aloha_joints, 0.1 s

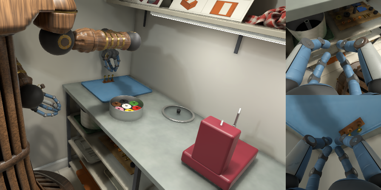R joints 18 85 -95 78 67 -84 -3, 840 -40 946, 28 -14 -95, 42 91 -1, 17, tips 0 -18 179, 18 0 179, 0 18 179, -18 0 179. L joints 81 -58 -16 134 40 -107 18, 350 66 763, 57 -66 -49, -32 -73 60, 29, tips 0 25 178, 24 0 178, 0 -24 178, -24 0 178. Torso joints 327. Base. Camera -540 -890 1495, 84 35 -42, 43 -89 12
[1.413, -1.004, -0.283, 2.333, 0.693, -1.870, 0.316, 0.15, 0.000, 0.025, 0.178, 0.024, 0.000, 0.178, 0.000, -0.024, 0.178, -0.024, 0.000, 0.178, 0.307, 1.480, -1.651, 1.354, 1.173, -1.459, -0.045, 0.09, 0.000, -0.018, 0.179, 0.018, 0.000, 0.179, 0.000, 0.018, 0.179, -0.018, 0.000, 0.179, 0.327, 0.000, 0.000, 0.000]

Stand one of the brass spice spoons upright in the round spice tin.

[1.413, -1.004, -0.283, 2.333, 0.694, -1.871, 0.315, 0.15, 0.000, 0.025, 0.179, 0.024, 0.000, 0.179, 0.000, -0.024, 0.179, -0.025, 0.000, 0.179, 0.232, 1.478, -1.664, 1.237, 1.168, -1.425, -0.062, 0.08, 0.000, -0.018, 0.179, 0.018, 0.000, 0.179, 0.000, 0.018, 0.179, -0.017, 0.000, 0.179, 0.326, 0.000, 0.000, 0.000]
